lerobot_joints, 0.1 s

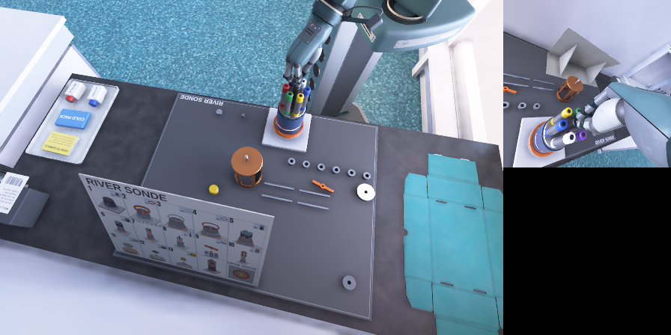R joints 68 1 132 9 0, 240 -401 258, 0 0 -100, 38 -92 0, 0, tips 15 41 125, 24 51 126, 7 51 126. Torso joints 612. Base. Camera 621 -610 732, -35 7 -93, 25 97 -2
{"j1.pos": 67.8, "j2.pos": 1.2, "j3.pos": 132.4, "j4.pos": 9.5, "j5.pos": -0.3, "grip.pos": 0, "thumb_x.pos": 15.4, "thumb_y.pos": 40.6, "thumb_z.pos": 124.8, "index_x.pos": 24.3, "index_y.pos": 51.2, "index_z.pos": 126.0, "middle_x.pos": 6.9, "middle_y.pos": 51.3, "middle_z.pos": 126.0, "t1.pos": 611.9, "forward.pos": 0.0, "left.pos": 0.0, "turn_left.pos": 0.0}

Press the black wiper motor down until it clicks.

{"j1.pos": 67.7, "j2.pos": 2.2, "j3.pos": 132.9, "j4.pos": 7.9, "j5.pos": -0.2, "grip.pos": 0, "thumb_x.pos": 15.4, "thumb_y.pos": 48.1, "thumb_z.pos": 122.8, "index_x.pos": 23.3, "index_y.pos": 46.6, "index_z.pos": 124.1, "middle_x.pos": 5.8, "middle_y.pos": 47.9, "middle_z.pos": 124.4, "t1.pos": 611.9, "forward.pos": 0.0, "left.pos": 0.0, "turn_left.pos": 0.0}
